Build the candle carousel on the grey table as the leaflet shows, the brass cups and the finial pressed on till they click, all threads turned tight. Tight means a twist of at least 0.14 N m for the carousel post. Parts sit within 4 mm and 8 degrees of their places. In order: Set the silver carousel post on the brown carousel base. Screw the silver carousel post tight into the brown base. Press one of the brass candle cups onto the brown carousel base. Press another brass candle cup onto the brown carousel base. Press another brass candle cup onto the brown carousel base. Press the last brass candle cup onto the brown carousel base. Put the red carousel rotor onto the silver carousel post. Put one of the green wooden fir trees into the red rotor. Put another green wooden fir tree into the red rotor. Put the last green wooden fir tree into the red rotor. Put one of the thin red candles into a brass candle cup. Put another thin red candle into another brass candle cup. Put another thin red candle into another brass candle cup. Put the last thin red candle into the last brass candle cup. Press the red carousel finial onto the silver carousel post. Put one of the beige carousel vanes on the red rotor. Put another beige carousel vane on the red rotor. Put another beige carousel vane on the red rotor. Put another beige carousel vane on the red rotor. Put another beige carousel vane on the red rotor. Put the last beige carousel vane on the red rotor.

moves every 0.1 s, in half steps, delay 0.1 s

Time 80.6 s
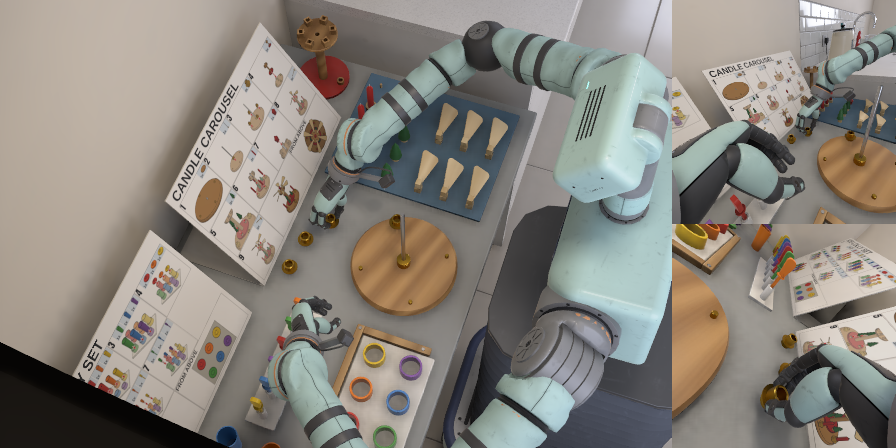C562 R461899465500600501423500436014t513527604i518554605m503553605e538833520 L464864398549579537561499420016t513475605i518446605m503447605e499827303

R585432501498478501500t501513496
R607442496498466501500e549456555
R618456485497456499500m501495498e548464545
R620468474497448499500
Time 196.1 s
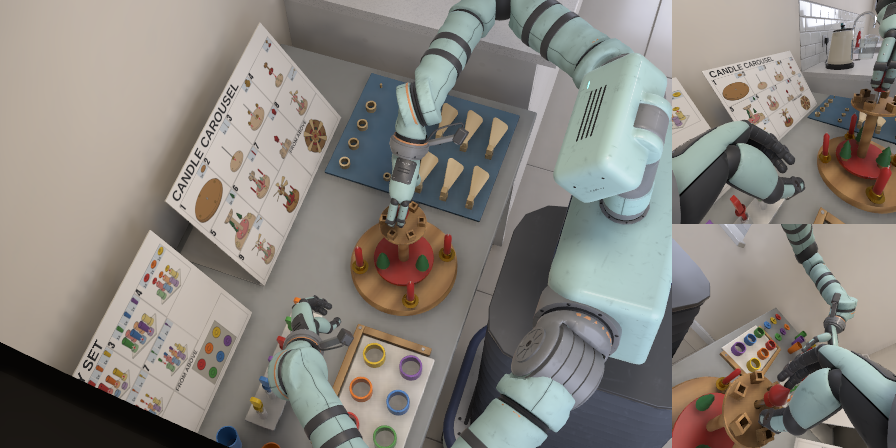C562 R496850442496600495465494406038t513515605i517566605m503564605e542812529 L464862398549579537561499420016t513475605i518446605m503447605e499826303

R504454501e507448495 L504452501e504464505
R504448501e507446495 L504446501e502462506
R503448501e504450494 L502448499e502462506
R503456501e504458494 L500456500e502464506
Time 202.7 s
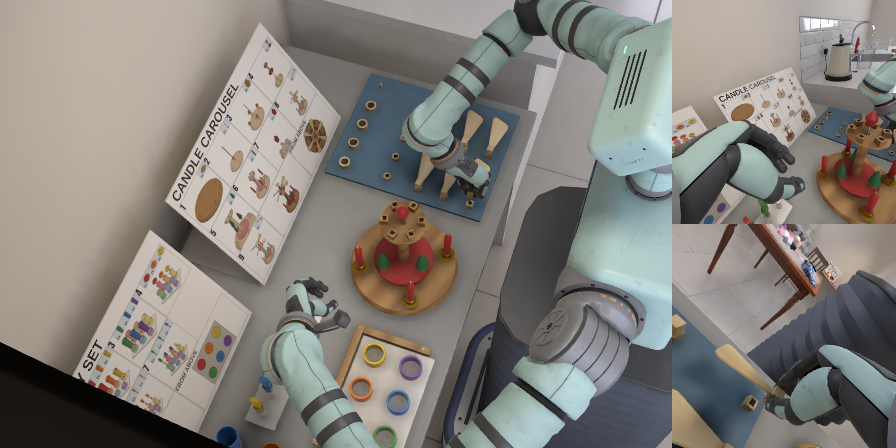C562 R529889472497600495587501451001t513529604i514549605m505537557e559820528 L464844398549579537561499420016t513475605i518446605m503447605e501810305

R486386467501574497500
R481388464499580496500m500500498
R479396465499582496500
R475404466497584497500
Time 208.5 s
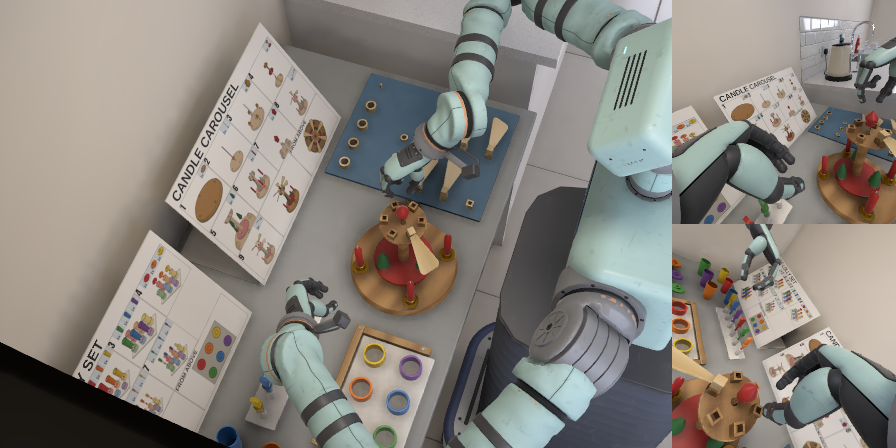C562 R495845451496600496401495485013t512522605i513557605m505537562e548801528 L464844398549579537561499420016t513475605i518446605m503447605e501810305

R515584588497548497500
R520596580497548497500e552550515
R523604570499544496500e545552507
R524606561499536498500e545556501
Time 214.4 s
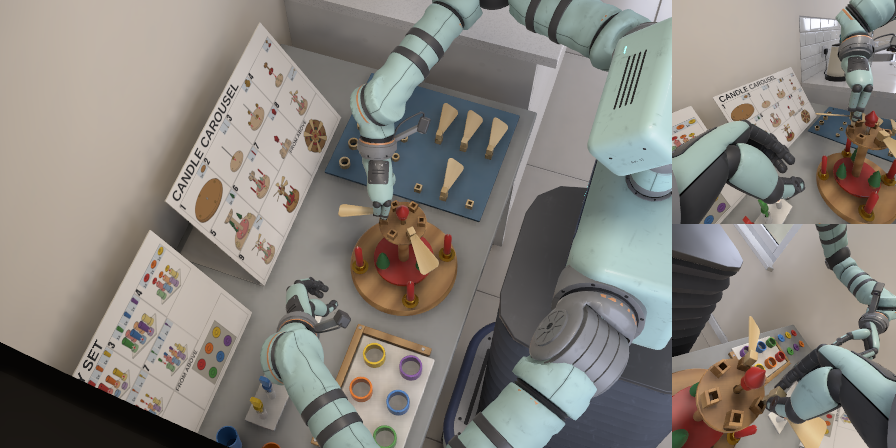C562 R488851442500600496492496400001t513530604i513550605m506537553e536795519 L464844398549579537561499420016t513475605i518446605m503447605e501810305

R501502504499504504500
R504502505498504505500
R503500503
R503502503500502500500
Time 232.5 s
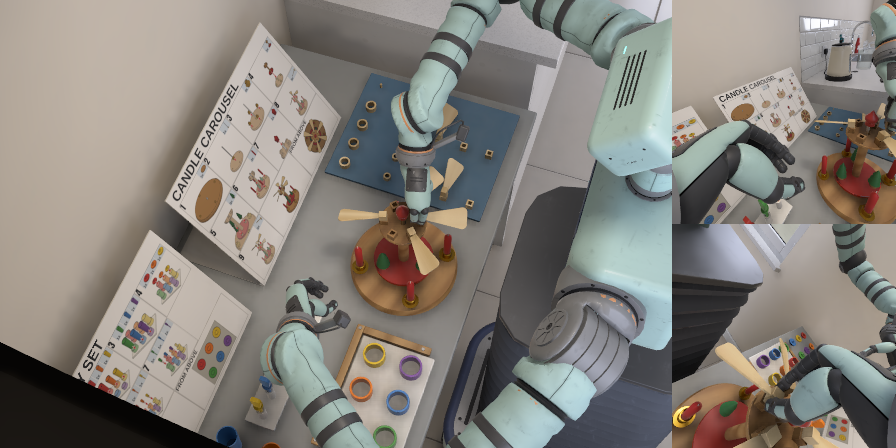C562 R504855440501600499490499401002t513528604i514548606m505538553e543799524 L464844398549579537561499420016t513475605i518446605m503447605e501810305

R503506501
hold
hold
Rt501508498i501492498
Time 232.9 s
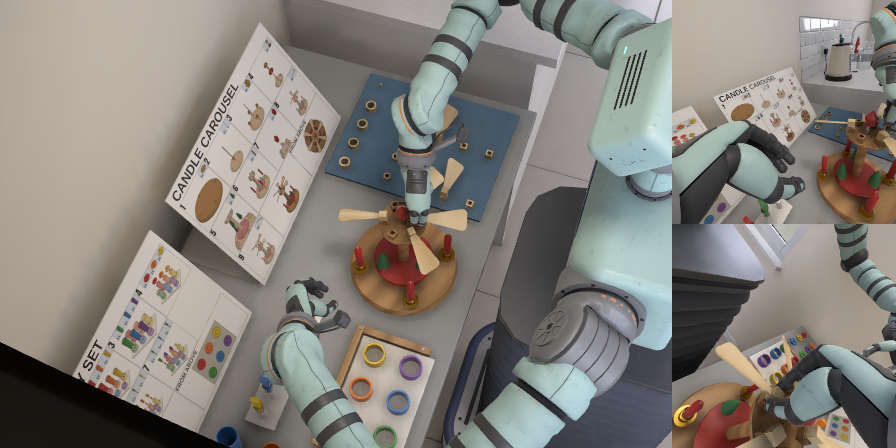C562 R504856440501600499489499401002t513528604i514548606m505538553e543799524 L464844398549579537561499420016t513475605i518446605m503447605e501810305

Rt500503499i500497499
Rt500499500i500501500
Rt500499500
Rt500498500i500502500
Rt500498500i500502500
Rt500495500i499507500m500500501
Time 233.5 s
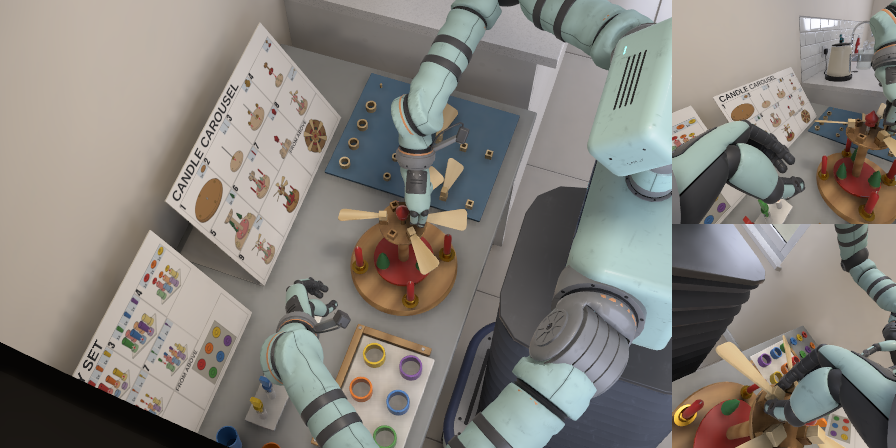C562 R503856440501600499489499401006t513526605i514550606m505538553e543799524 L464844398549579537561499420016t513475605i518446605m503447605e501810305

Rt500496500i499506500m500501503
Rt500498500i499504499m500499504
Rm500498506
R503494501t500501500m500499504
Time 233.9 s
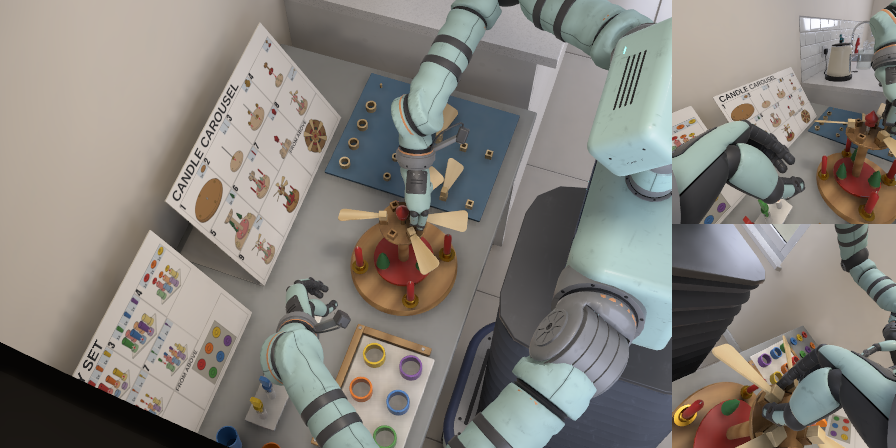C562 R504856440501600499490499401012t513522605i513556605m505538556e543799524 L464844398549579537561499420016t513475605i518446605m503447605e501810305

R503478503500504500500m500501503
R507458513500512500500i500499500m500500502
R512444540502530499500m500500502
R519440570501548497500
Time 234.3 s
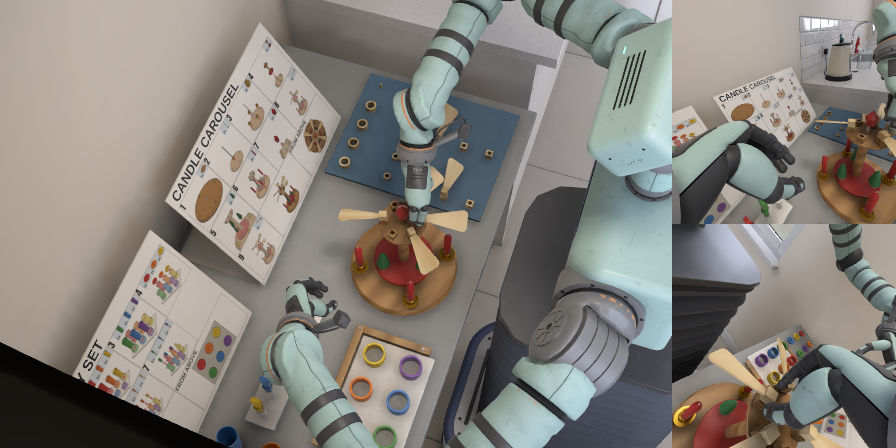C562 R504850443501600499482500402011t513523605i513556605m505537560e547793528 L464844398549579537561499420016t513475605i518446605m503447605e501810305

R520456591499562498500m500500502
R517478600499572498500t500497500i500503500
R511508596499576496500
R507536585499576496500
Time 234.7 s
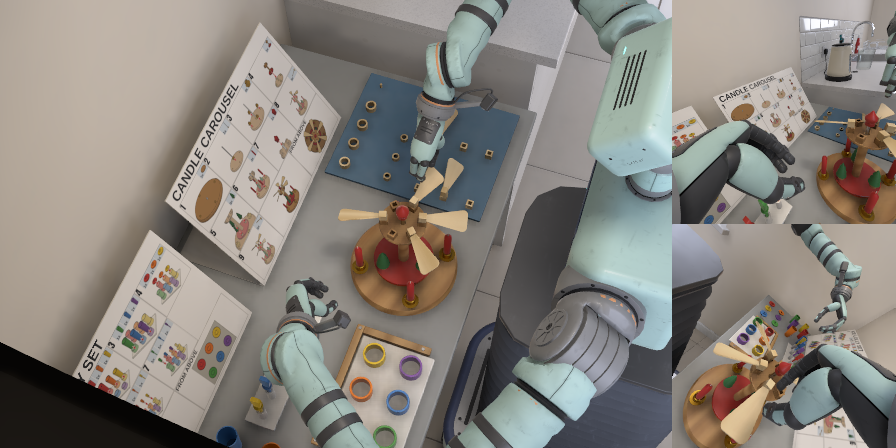C562 R507843462501600499438500422012t513522605i513557605m505537562e566784539 L464844398549579537561499420016t513475605i518446605m503447605e501810305

R507562572499580498500
R510582558499584498500
R515596543499586498500
R520604531500586500500
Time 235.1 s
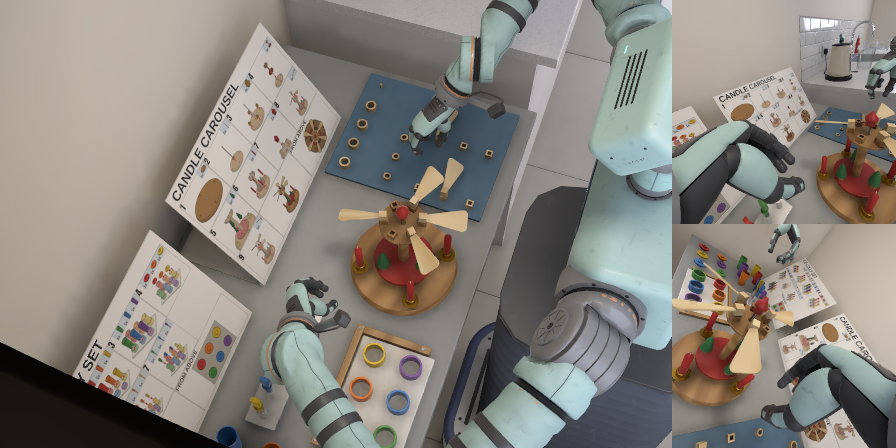C562 R509859477503600496404501472015t513520605i513559605m505537562e576796541 L464844398549579537561499420016t513475605i518446605m503447605e501810305

R526614520501582502500
R531618510501574502500
R530608500501550502500
R525590493500526500500e512574468
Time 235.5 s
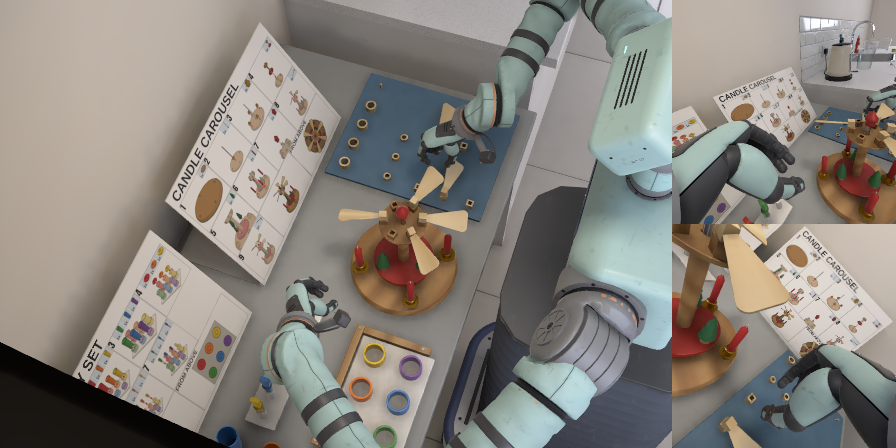C562 R514883481500600494404501529015t513520605i513559605m505537563e580820535 L464844398549579537561499420016t513475605i518446605m503447605e501810305

R516568490500512500500e505548477
R507546491e500532483
R502522495
hold
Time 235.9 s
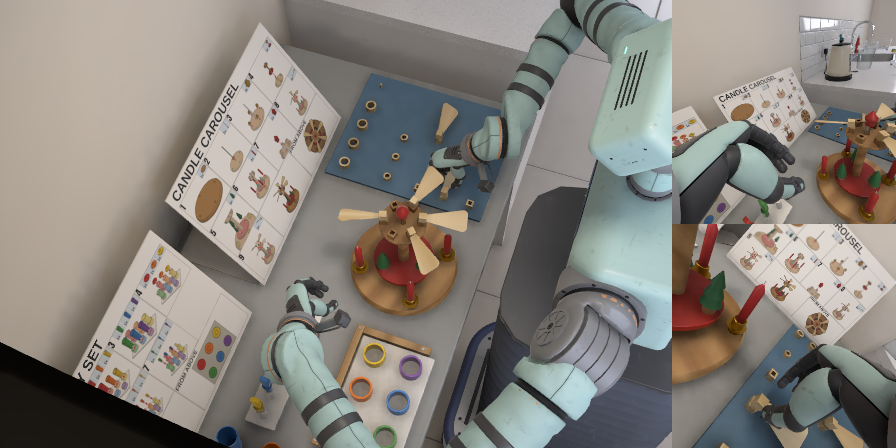C562 R517897480499600494407501537015t513520605i513559605m505537563e580828532 L464844398549579537561499420016t513475605i518446605m503447605e501810305

hold
hold
R503510497
R503522497501500502500
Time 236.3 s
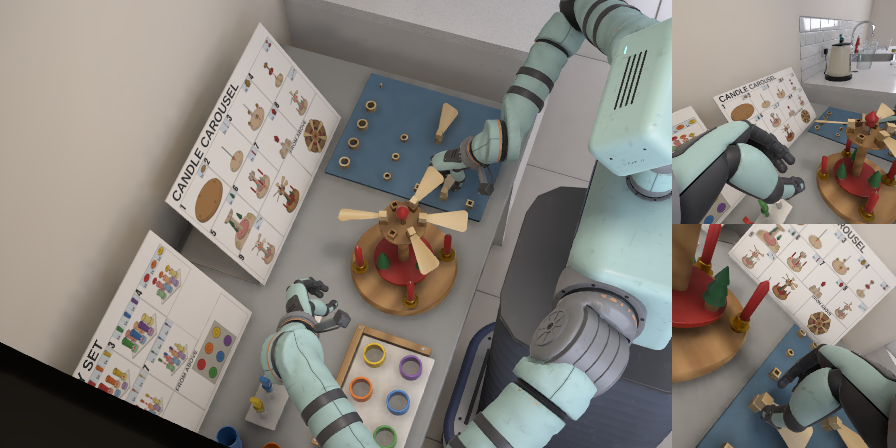C562 R517898480499600494407501537015t513520605i513559605m505537563e580828531 L464844398549579537561499420016t513475605i518446605m503447605e501810305

R501524497
R501518497t500504500i500498500
R502508499t500506500i500496500
Rt500506500
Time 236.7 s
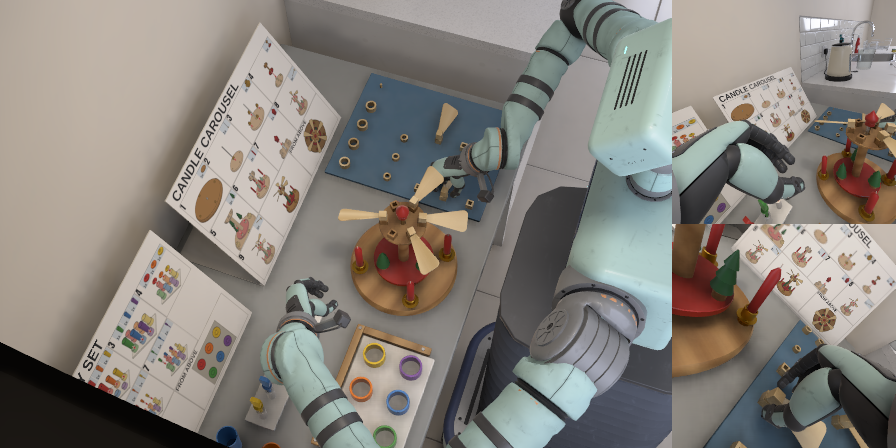C562 R517902479498600494407501537011t513523605i513557605m505537562e581831530 L464844398549579537561499420016t513475605i518446605m503447605e501810305

Rt500505500i500496500
Rt500505500i500496500
Rt500505500i500496500
Rt500505500i501496500
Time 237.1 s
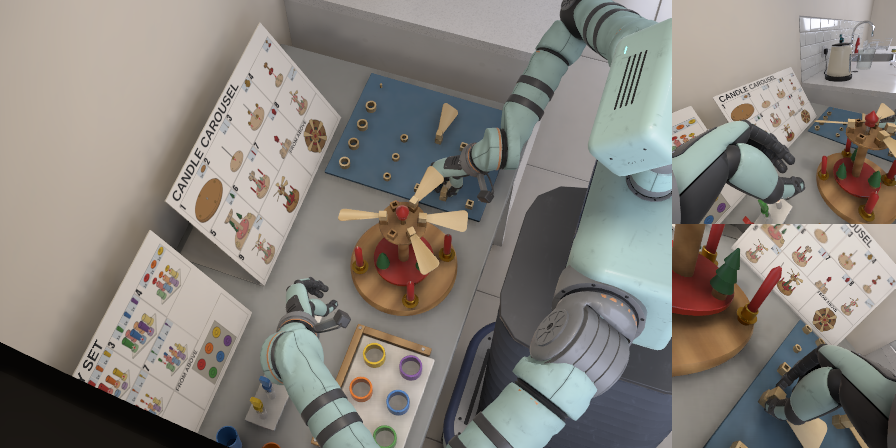C562 R517902479498600494407501537003t513529605i513552605m505537562e581831530 L464844398549579537561499420016t513475605i518446605m503447605e501810305

Rt500500499i501495500
Rt500503499i500497499
Rt501508497i501494497m500500498
R502494499t501512496i501492496m500500497
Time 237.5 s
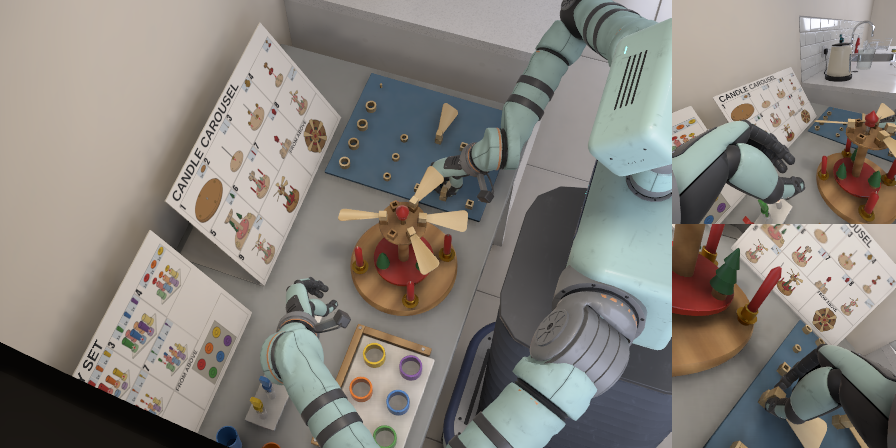C562 R517902479498600494407500537002t513529605i513551605m505537562e581831530 L464844398549579537561499420016t513475605i518446605m503447605e501810305

R502478499i501492497
R500456500502496499500m500500497
R492428496502488499500e484458521
R482404492503480501500t501509497m500500497e473440527
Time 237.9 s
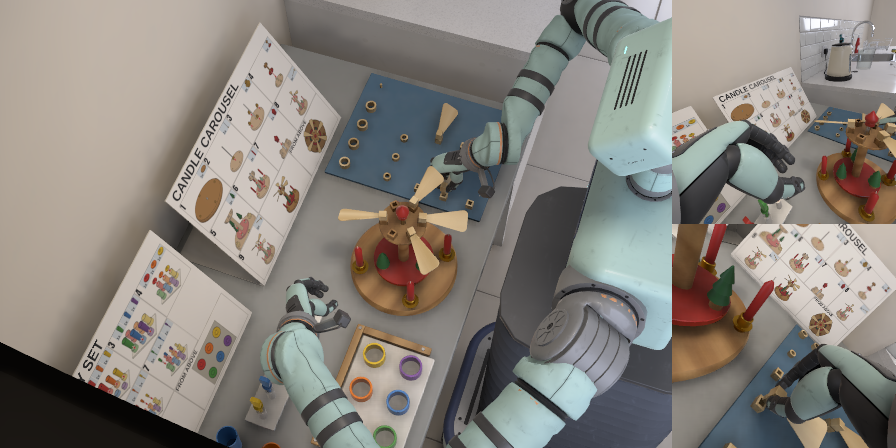C562 R516896479499600495406500534000t513531604i513551605m506537559e581829531 L464844398549579537561499420016t513475605i518446605m503447605e501810305

R468386488503468501500e463424528
R455376482503460501500e454412525
R449374476503454501500m500500498
R444376469503450501500
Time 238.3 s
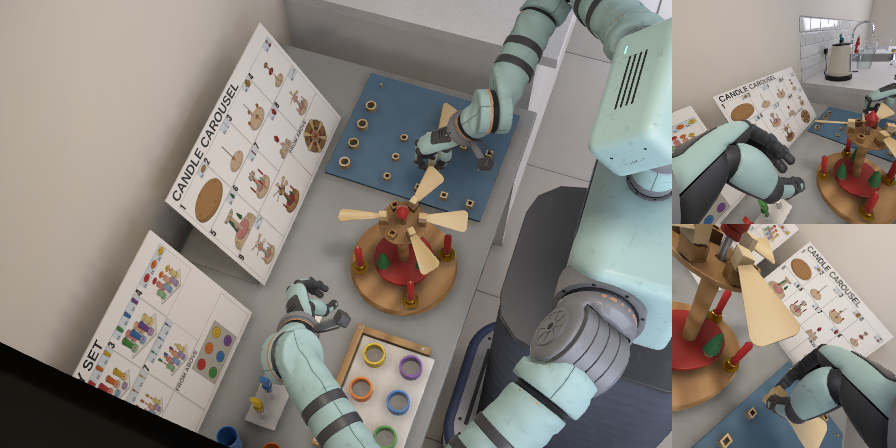C562 R507868475498600497400499505000t513531604i513551605m506537556e570808537 L464844398549579537561499420016t513475605i518446605m503447605e501810305

R446386449503448503500
R450398431503452503500m500500498
R460424417501460504500
R468452411501466502500
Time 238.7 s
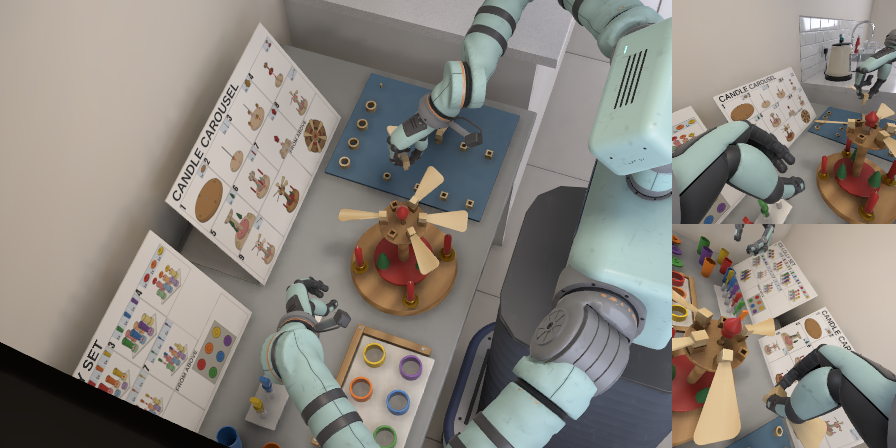C562 R497848464497600499404497473001t513531604i513551605m506537554e560797536 L464844398549579537561499420016t513475605i518446605m503447605e501810305

R479486425501476502500
R489512446501484502500
R498526471
R501530491498496501500
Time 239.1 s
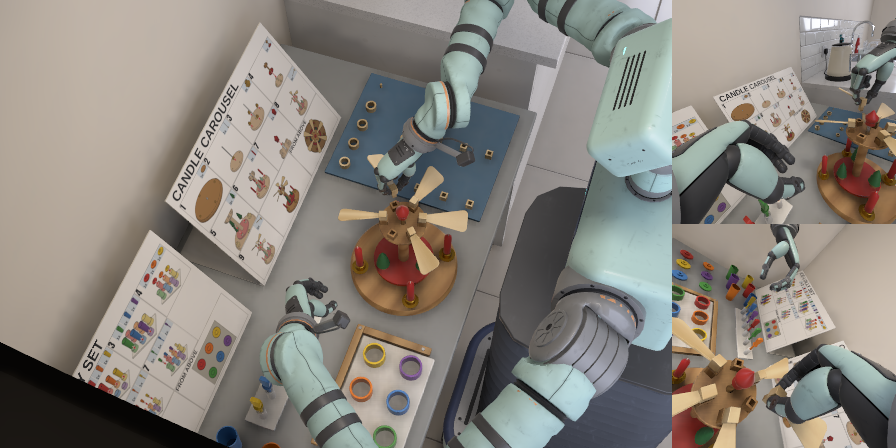C562 R492848449497600500409497458000t513531604i513551605m506537554e546799527 L464844398549579537561499420016t513475605i518446605m503447605e501810305

R504520499
hold
R503498501
hold
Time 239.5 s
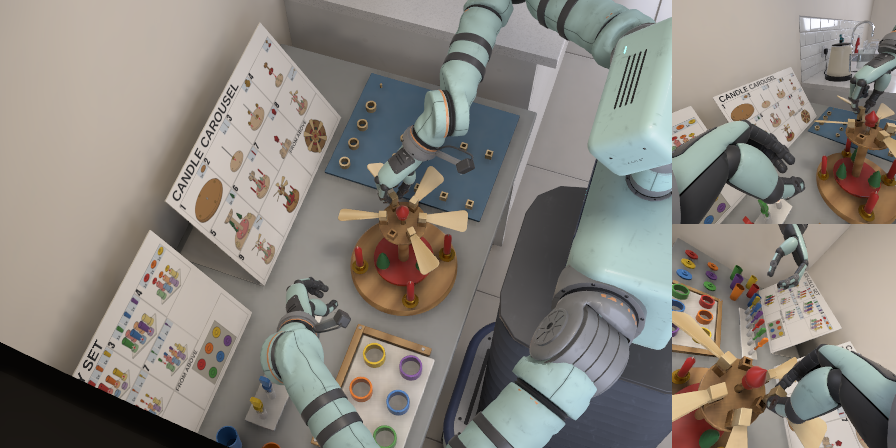C562 R492851448497600499410497457000t513531604i513551605m506537554e546801526 L464844398549579537561499420016t513475605i518446605m503447605e501810305

hold
hold
hold
R503498503
hold
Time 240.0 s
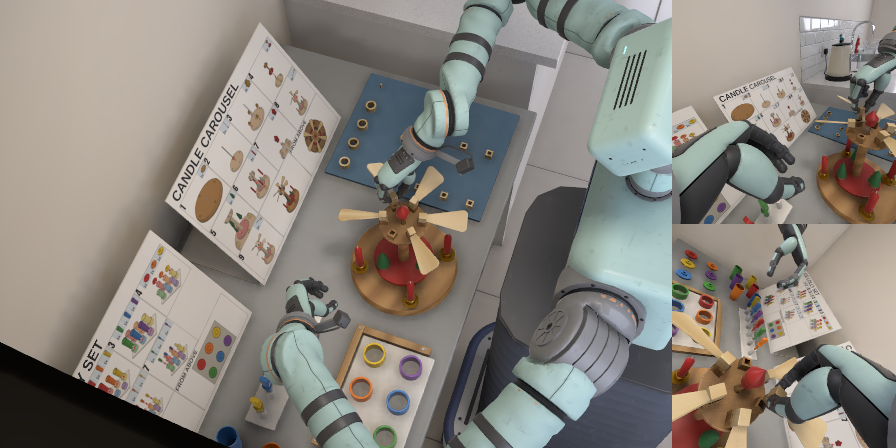C562 R492851449497600499410496457000t513531604i513551605m506537554e546801527 L464844398549579537561499420016t513475605i518446605m503447605e501810305

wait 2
R503498501
R505500502503500501500
R505502502
hold
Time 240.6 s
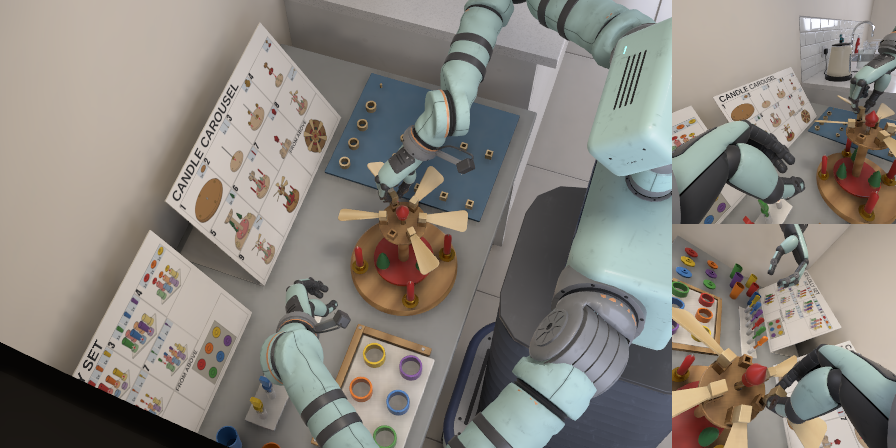C562 R492852449496600500410497457000t513531604i513551605m506537554e547801527 L464844398549579537561499420016t513475605i518446605m503447605e501810305

R503500501
R503502501
R503506501
R503506501
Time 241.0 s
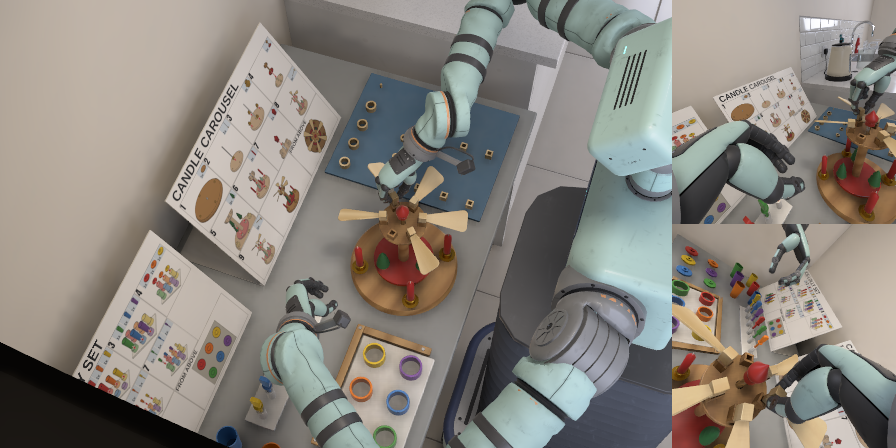C562 R492853449496600500410497457000t513531604i513551605m506537554e547802527 L464844398549579537561499420016t513475605i518446605m503447605e501810305

R503508501
R503508501
R503508501
R503508501
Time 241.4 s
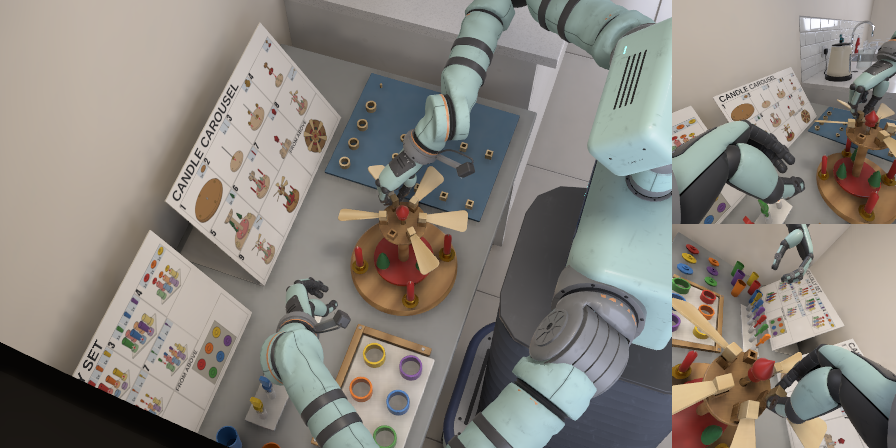C562 R492855449496600500410497457000t513531604i513551605m506537554e547804526 L464844398549579537561499420016t513475605i518446605m503447605e501810305

R502504499
R504500499
hold
R503498501
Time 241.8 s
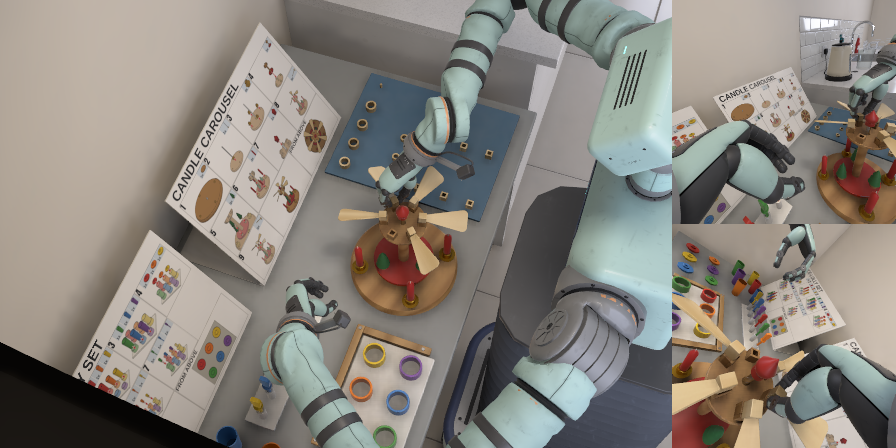C562 R493856449496600500410497457000t513531604i513551605m506537554e547804526 L464844398549579537561499420016t513475605i518446605m503447605e501810305

hold
Rt501504499i501495499
Rt499500500i500499500
Rt500499500i500501500
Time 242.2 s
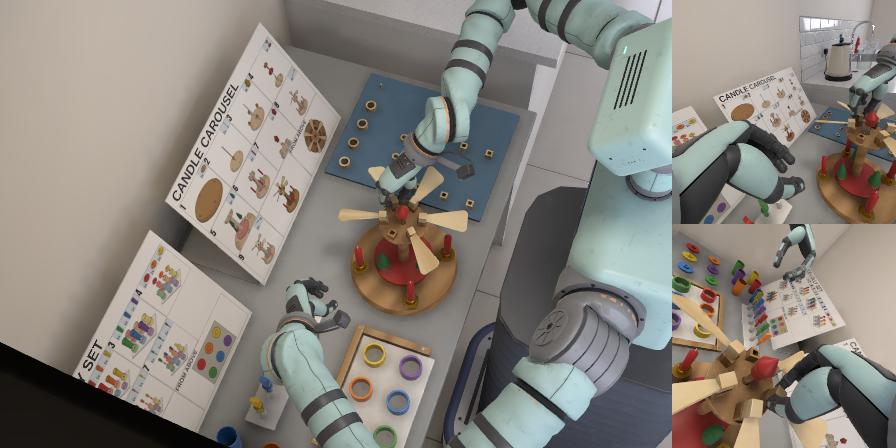C562 R492856449496600500410497457001t513530604i513551605m506537554e547804526 L464844398549579537561499420016t513475605i518446605m503447605e501810305

Rt500498500i500502500
Rt500498500i500502500
Rt500498500i500502500
Rt500496500m500500502
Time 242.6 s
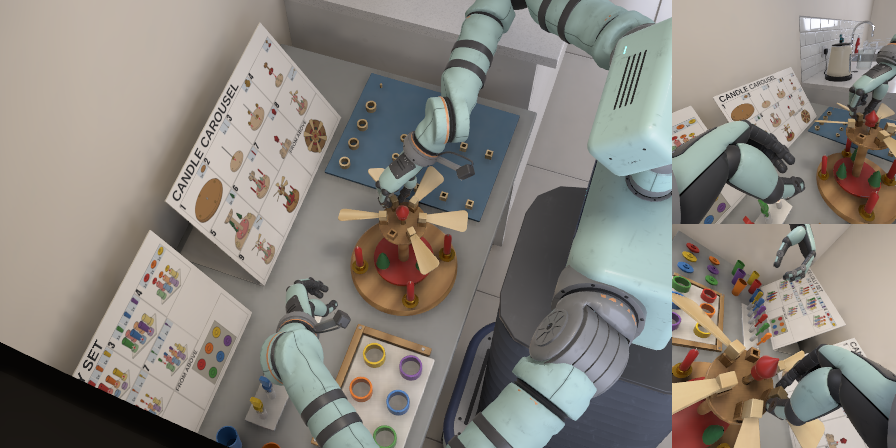C562 R492856449496600500410497457005t513528604i513554605m506537553e547804526 L464844398549579537561499420016t513475605i518446605m503447605e501810305

Rt500496500
Rm500499503
Rt500498500i500501500m500498504
R503490501m500500506
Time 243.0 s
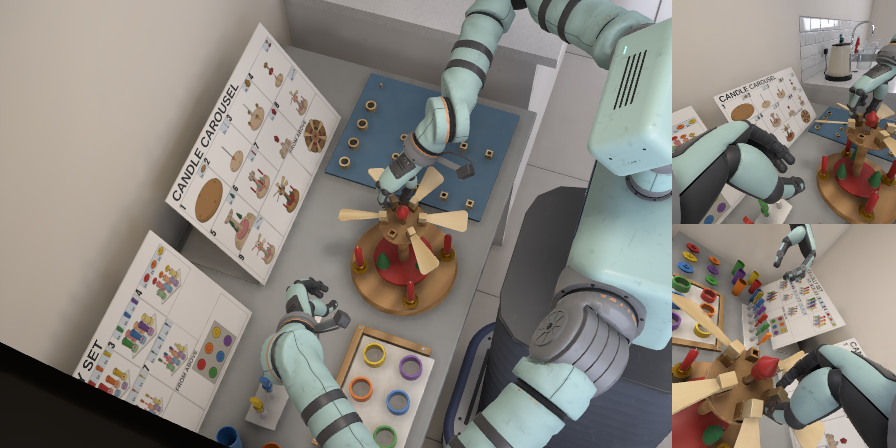C562 R492856449496600500410497457009t513524604i513555605m506536557e547804526 L464844398549579537561499420016t513475605i518446605m503447605e501810305

R503476503t500499500
R508470516500504500500
R513470538500510500500m499500502
R523484564499516498500
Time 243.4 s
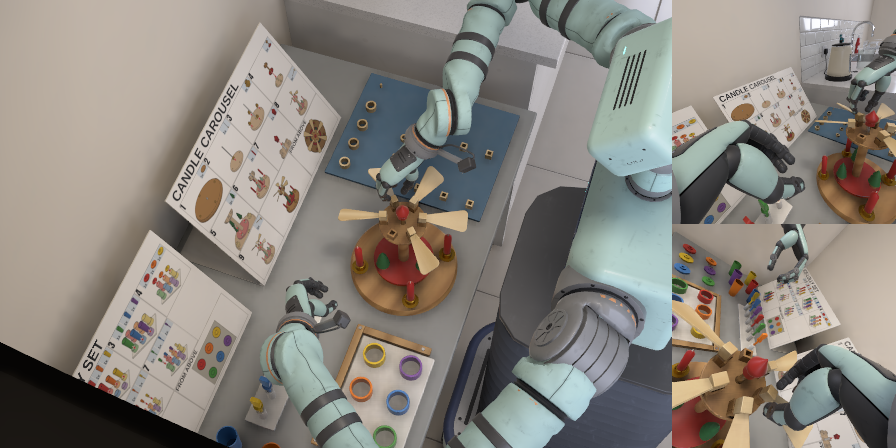C562 R494851453496600500408496460010t512524604i513556605m505537562e550800529 L464844398549579537561499420016t513475605i518446605m503447605e501810305

R532508590499524498500m500500501e571482545
R534532602497532499500t500497500i499503500
R535552604497538497500
R536564600497542497500t500497500i500502500
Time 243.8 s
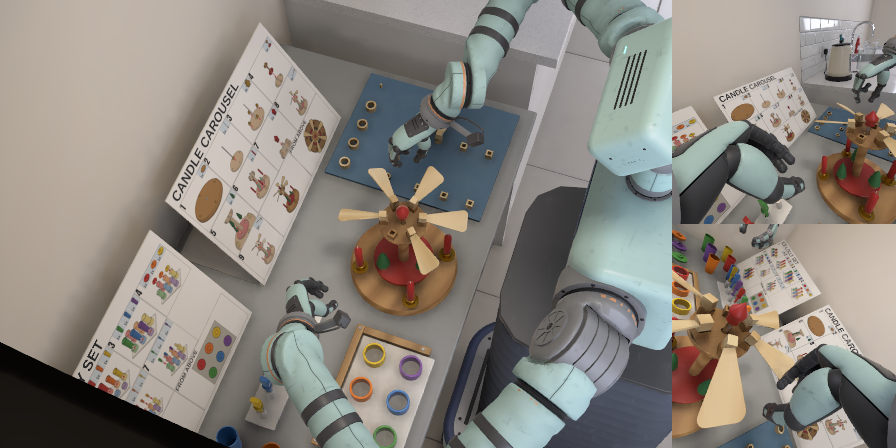C562 R500858474498600499402498482013t512522604i512558605m505537563e567799538 L464844398549579537561499420016t513475605i518446605m503447605e501810305

R534570594497544497500
R532576590497544497500
R533580586497542499500
R532582584498540501500
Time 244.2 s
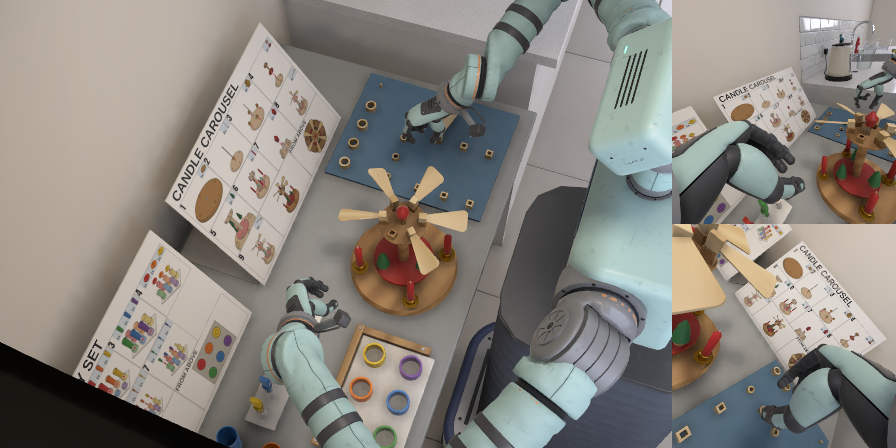C562 R507875494499600496401500515015t512520604i513558605m506537563e583805541 L464844398549579537561499420016t513475605i518446605m503447605e501810305

R532582578498534501500e537528497
R529576568500526500500
R525564557500518500500
R520548544500510500500
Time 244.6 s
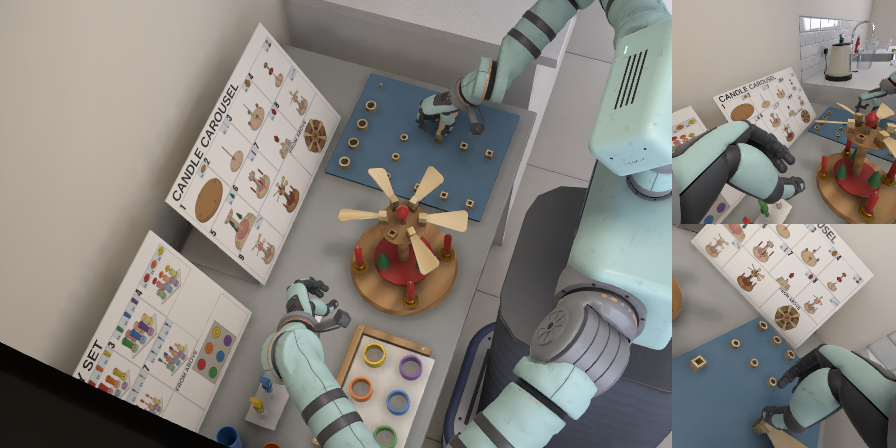C562 R513892510498600494406500535015t512520604i513558605m506537563e590811540 L464844398549579537561499420016t513475605i518446605m503447605e501810305

R515532529
R508518516
hold
hold
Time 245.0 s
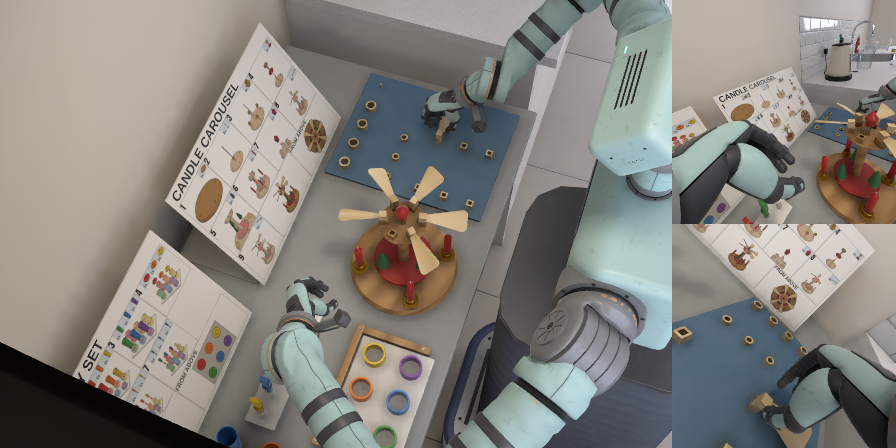C562 R515897514498600495407500536015t512520604i513558605m506537563e592812540 L464844398549579537561499420016t513475605i518446605m503447605e501810305

hold
R502498499
R502500499
R501510497
R501520496498502501500
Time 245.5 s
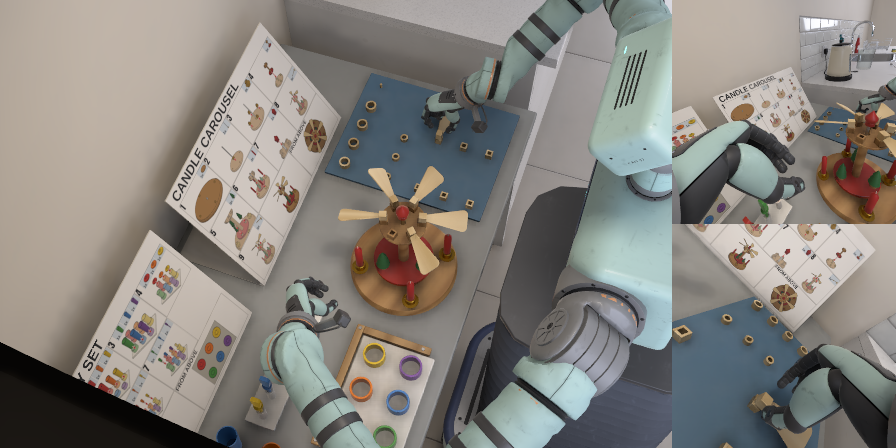C562 R515897514498600495407500536015t512520604i513558605m506537563e592813539 L464844398549579537561499420016t513475605i518446605m503447605e501810305

R501522496
R501518497t501502500i500498500
Rt501505500i500496500
Rt500504500i500496500
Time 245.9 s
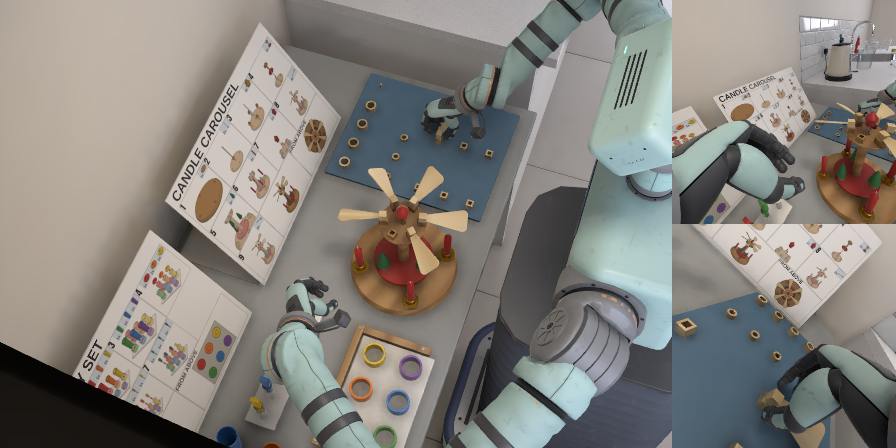C562 R515902513498600494407500537013t513521604i513557605m506537563e591817538 L464844398549579537561499420016t513475605i518446605m503447605e501810305

Rt500504500i500496500
R502498499t500503500i500496500
Rt500503500i500496500
Rt500503500i500495500
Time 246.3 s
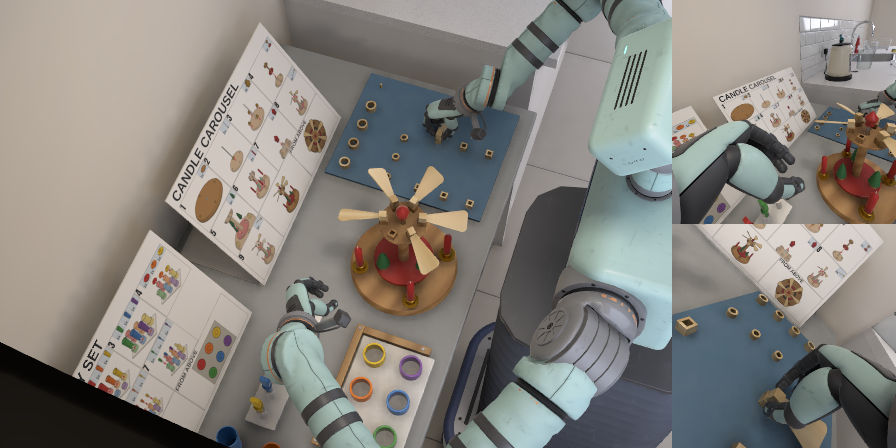C562 R515902513498600494407500537007t513525604i513553605m506537563e591817538 L464844398549579537561499420016t513475605i518446605m503447605e501810305

Rt500503500i501495500
Rt500504500i501495500
Rt500502499i500497499
Rt501506498i501493497m500500498
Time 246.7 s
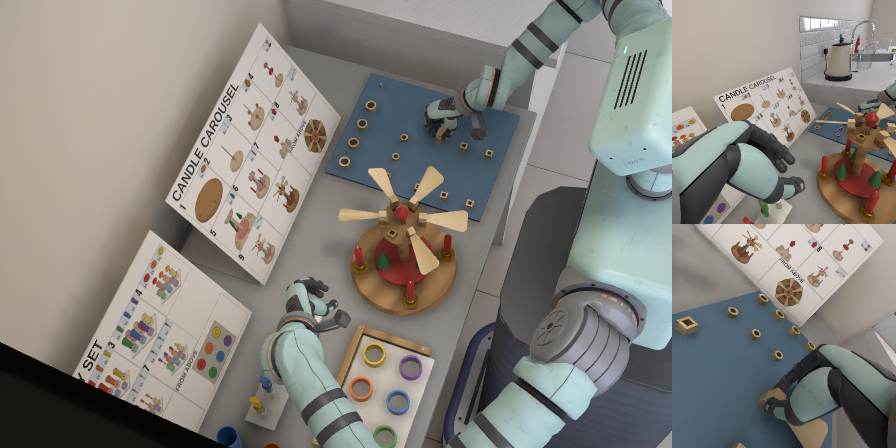C562 R515902513498600494407500537003t513527605i514549606m506537563e591817538 L464844398549579537561499420016t513475605i518446605m503447605e501810305

Rt501510497i502490496m500500497
R502494499i502491497
R502478499i501491497m500500497
R502456499
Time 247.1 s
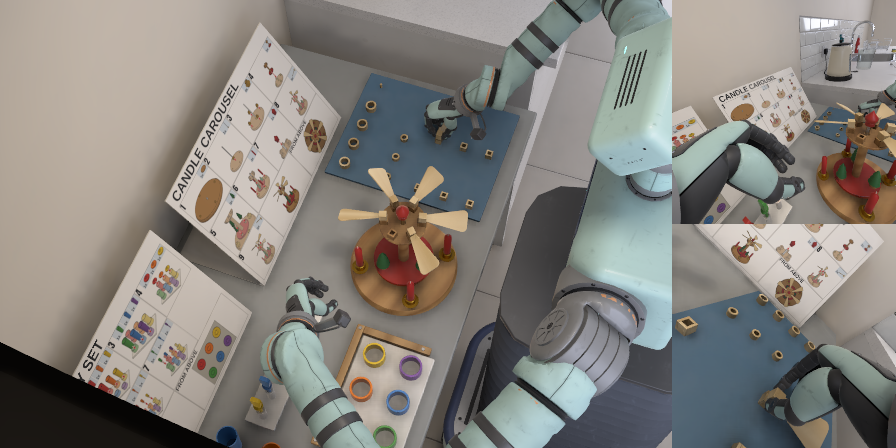C562 R515902513498600494407500537001t513529604i514548605m506537560e592816539 L464844398549579537561499420016t513475605i518446605m503447605e501810305

R499428498m500500497e502448516
R494402496e498432518
R488382491e500424517
R483370487m500500497e497420514
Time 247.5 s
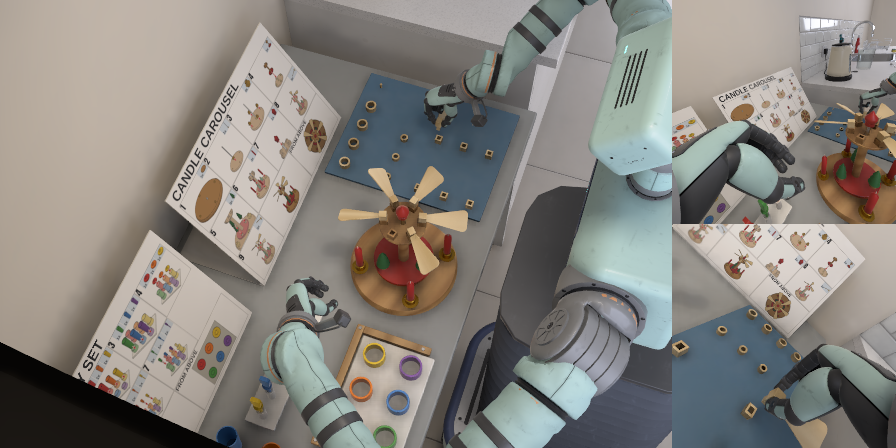C562 R514884513498600494407500537001t513528604i513548605m506537557e592802542 L464844398549579537561499420016t513475605i518446605m503447605e501810305

R479366482
R472366476500498500500
R470370468500492500500m500501498
R464374460500482500500
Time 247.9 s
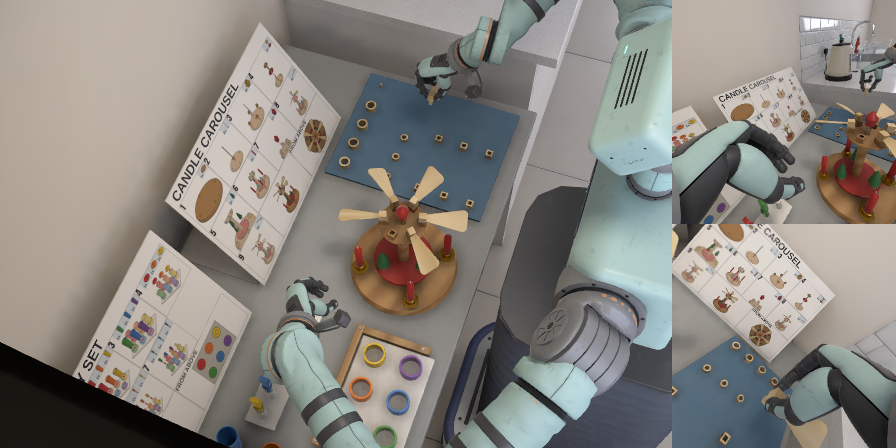C562 R509856509497600494407499536002t513528604i513548605m506537554e590787543 L464844398549579537561499420016t513475605i518446605m503447605e501810305

R463384450500454500500
R462396441502428499500
R464416436500416500500
R467436431501412502500
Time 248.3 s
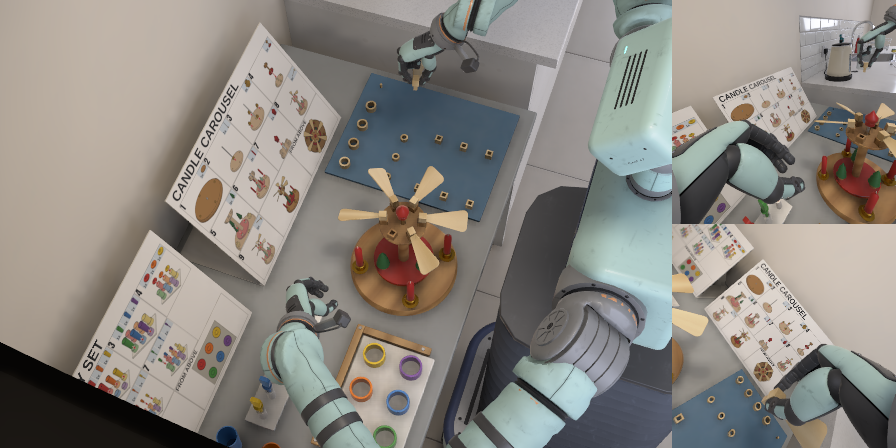C562 R501833497500600495400500497002t513528604i513548605m506538553e583779542 L464844398549579537561499420016t513475605i518446605m503447605e501810305

R470454428499412503500
R473468425499412503500
R476480421499412503500
R482492419499412503500
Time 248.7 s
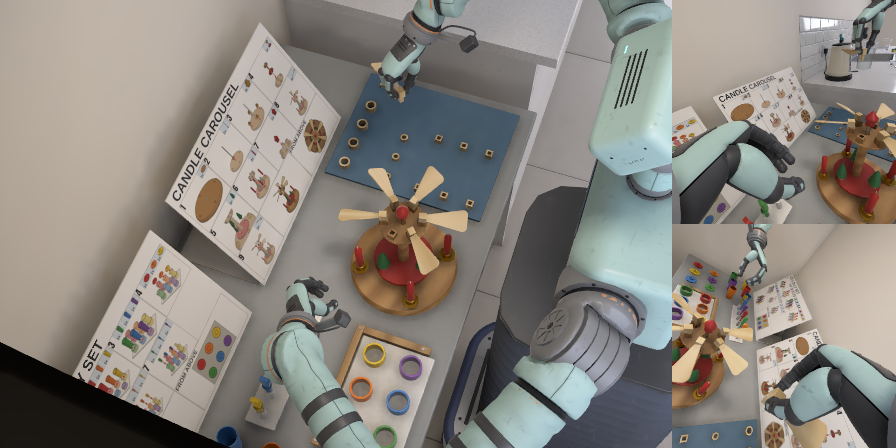C562 R494824482502600497423499436002t513528604i513548605m506538553e568783539 L464844398549579537561499420016t513475605i518446605m503447605e501810305

R489502421499414503500
R491510422499414503500
R494518424499414503500
R496522425499414503500
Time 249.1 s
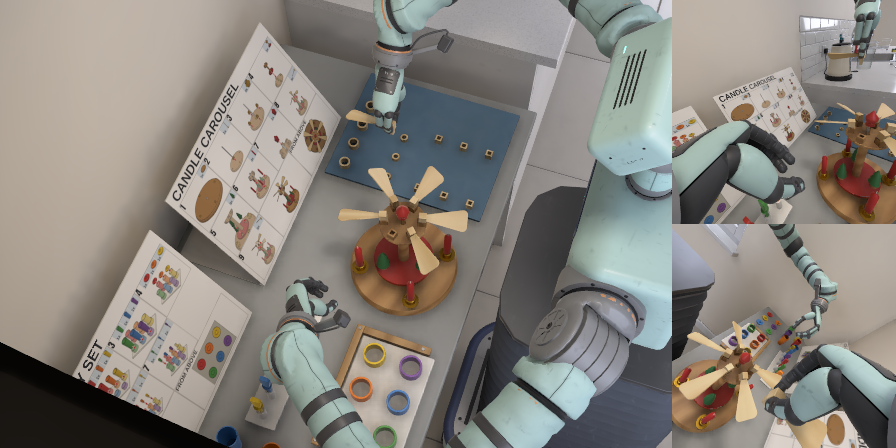C562 R491825466503600497471498404002t513528604i513548605m506538553e553789533 L464844398549579537561499420016t513475605i518446605m503447605e501810305

R498530424497414503500
R500536422497416503500
R504546422499418503500
R507554425499420503500
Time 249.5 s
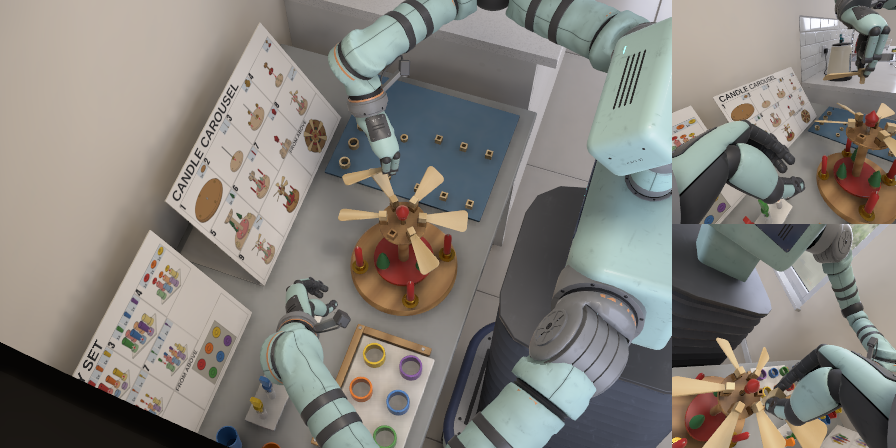C562 R490834447503600497543496410002t513528604i513548605m506538553e531798511 L464844398549579537561499420016t513475605i518446605m503447605e501810305

R508562438499432503500
R507562455499448503500
R506550476501468502500
R504536494501486502500
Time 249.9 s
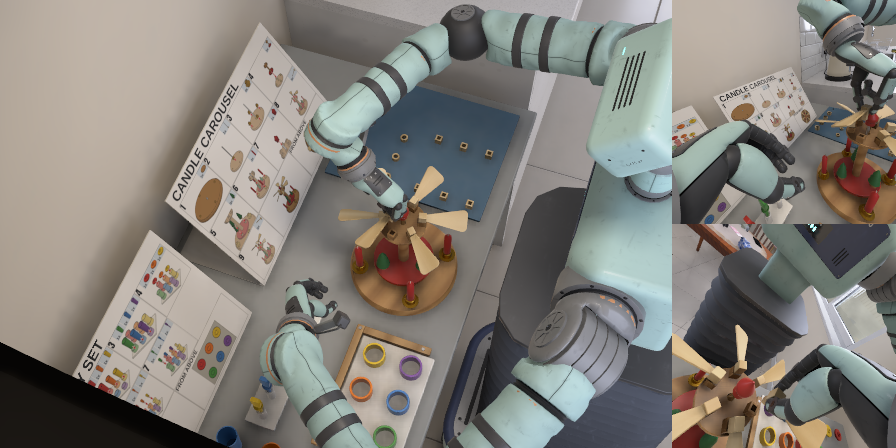C562 R491847435504600497580495440002t513528604i513548605m506538553e523804495 L464844397549579537561499420016t513475605i518446605m503447605e501810305

R503518501501496502500
hold
R503498501
hold
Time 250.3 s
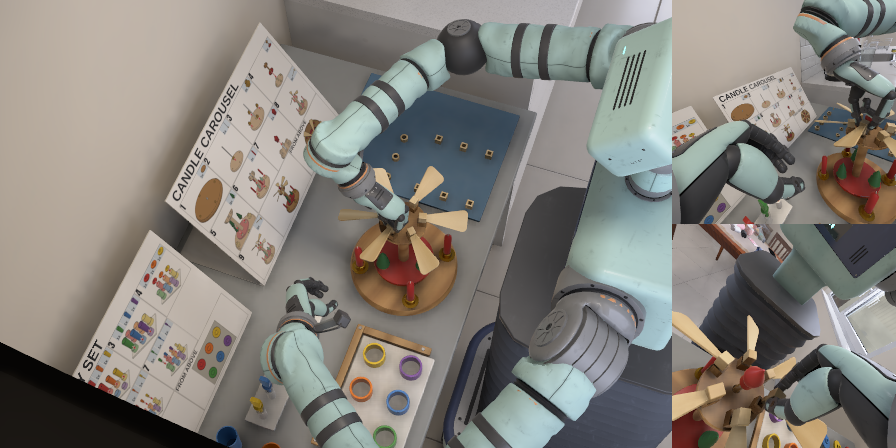C562 R491851434503600498582496443002t513528604i513548605m506538553e523806494 L464844398549579537561499420016t513475605i518446605m503447605e501810305

R504498501501500502500
R504498501500498506500
R504500501501498508500
R505504502502500506500
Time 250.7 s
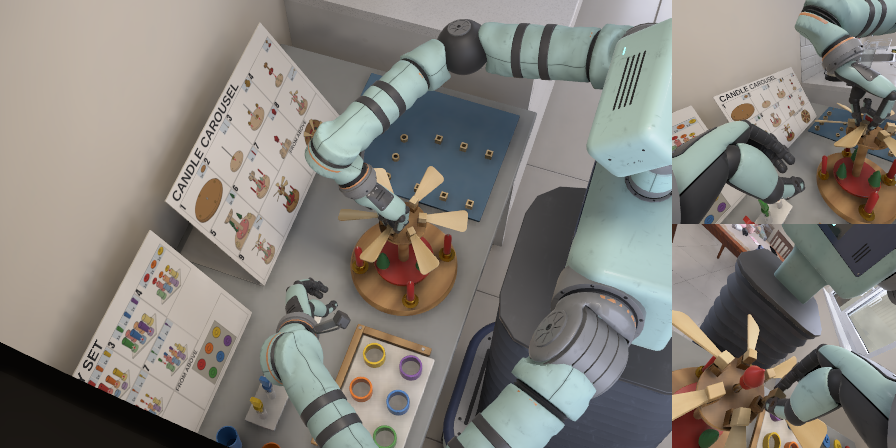C562 R491851434500600498582499443002t513528604i513548605m506538553e524806494 L464844398549579537561499420016t513475605i518446605m503447605e501810305

R503506503
R503508501
R503508501
R504508501
